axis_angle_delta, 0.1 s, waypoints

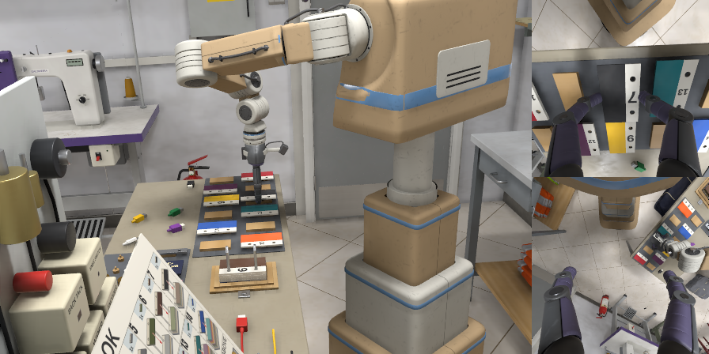R 284 30 527, 0 0 -100, 0 100 0, 126, tips 0 -74 146, 0 74 147. L 299 281 28, 0 0 -100, -82 58 0, 51, tips 0 34 146, 0 -33 146. Base. Camera -804 1058 623, 75 -55 -38, -61 -79 -6

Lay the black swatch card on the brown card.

right position: 0.0 -0.1 0.0; rotation: 0.62 -0.79 0.01 0.1
left position: -1.0 4.2 3.5; rotation: -1.00 -0.01 -0.04 0.4; gripper: 3.6; thumb: 0.0 -1.8 -0.4; index: 0.0 2.5 -0.7
base: 0.0 0.0 0.0
